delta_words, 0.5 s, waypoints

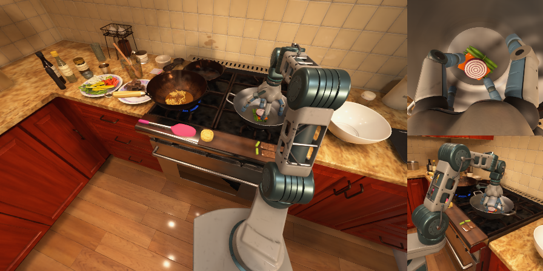R 291 539 595, 0 100 0, 16 0 99, 65, tips 0 -41 158, 91 0 158, 0 43 157, -85 0 158. Base. Camera 1529, 0 78 63, 100 0 0

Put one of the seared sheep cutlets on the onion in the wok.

R left 10 up 70 near 30 ccw 11 open 44t500477500i532500481m500521500r461500480 B500500500
